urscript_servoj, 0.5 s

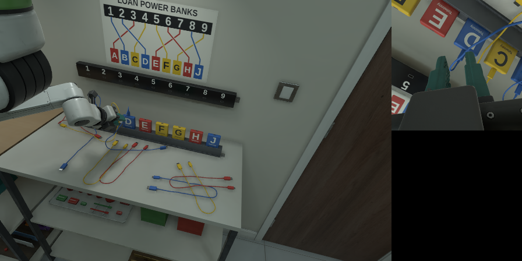R joints -95 61 115 136 -15 -53 85, 734 34 1026, 81 -13 -57, -30 74 -60, 24. Torso joints 580. Base. Camera 53 -379 1549, 81 10 -58, 21 -97 13
servoj([-1.6637, 1.0565, 2.0070, 2.3744, -0.2665, -0.9232, 1.4913])
rq_move(191)
set_torso([0.580])
set_base([0.000, 0.000, 0.0000])

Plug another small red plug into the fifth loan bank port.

servoj([-1.5883, 0.8290, 1.8048, 2.2557, -0.6085, -1.2274, 1.1943])
set_torso([0.581])
set_base([0.000, 0.000, 0.0005])
